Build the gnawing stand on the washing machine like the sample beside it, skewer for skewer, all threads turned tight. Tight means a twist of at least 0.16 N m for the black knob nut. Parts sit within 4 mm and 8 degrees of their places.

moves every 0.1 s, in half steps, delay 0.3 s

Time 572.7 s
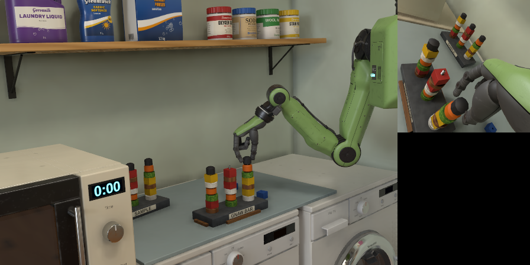C509 R535580599500600500401500517008t498530624i532561625m507545569r490542562e615578601

Rt510506499
Rt511507499i494493497
Rt512507498i494493497
Rt513508498i493493497
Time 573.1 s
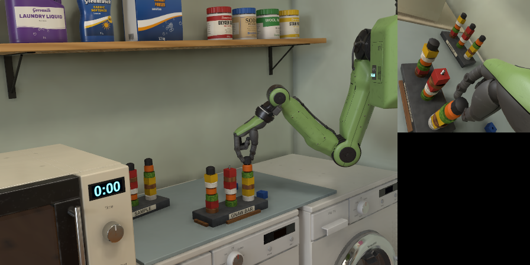C509 R535580599500600500401500517003t501533625i528559625m507545569r490542562e615578601

Rt513509497i494492496
Rt512511497i494491497
Rt510512497
Rt505500500i496502500
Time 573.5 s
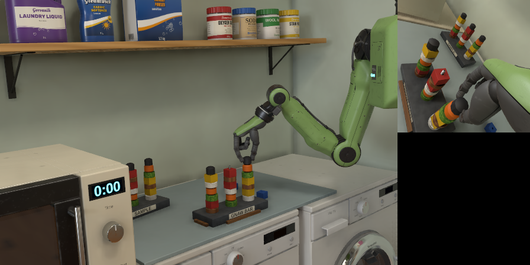C509 R535580599500600500401500517009t505529625i523562626m507545569r490542562e615578601

Rt504498500i499504500
Rt503496500i500505500
Rt499497500i503504500
Rt492500500i509501500
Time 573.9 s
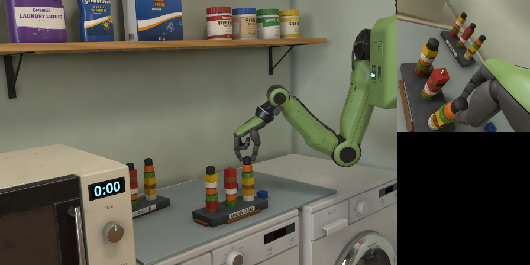C509 R535580599500600500401500517012t511527625i516564625m507545569r490542562e615578601

Rt486505500i513496500
Rt486508500i514492500
Rt492509499i508492499
Rt501510499i500491499
